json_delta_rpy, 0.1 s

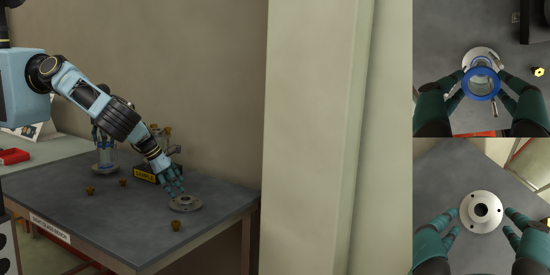R 343 -454 78, 30 -43 -85, -83 -55 -1, 79, tips 19 -47 131, 19 48 131, -19 48 131, -19 -48 131. L 480 9 133, 0 0 -100, -36 -93 0, 54, tips 19 35 131, 19 -36 131, -19 -36 131, -19 35 131. Base. Camera -738 -1191 617, 84 48 -27, 50 -87 0

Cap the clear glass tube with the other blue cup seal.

{"right": {"position": {"x": 3.6, "y": -4.6, "z": -4.1}, "rotation": {"roll": 4.7, "pitch": 3.3, "yaw": -0.1}, "grip": 0.65}, "left": {"position": {"x": -0.1, "y": -0.2, "z": 1.3}, "grip": 0.52, "thumb": {"thumb_x": 0.0, "thumb_y": 2.8, "thumb_z": -0.1}, "index": {"index_x": 0.0, "index_y": -2.9, "index_z": 0.0}, "middle": {"middle_x": 0.0, "middle_y": -2.0, "middle_z": 0.0}, "ring": {"ring_x": 0.0, "ring_y": 1.8, "ring_z": 0.0}}}
